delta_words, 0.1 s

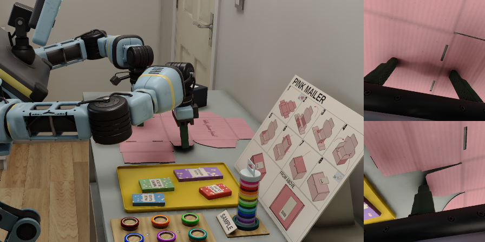R 38 572 1442, 14 99 -1, -15 3 99, 0. L -117 584 1698, 0 100 0, -17 0 99, 110. Base. Camera 599, 2 33 94, 100 -5 0

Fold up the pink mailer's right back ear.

R left 1 up 16 away 8 tipaway 0 L down 10 away 1 tipaway 0 open 1 B500500500
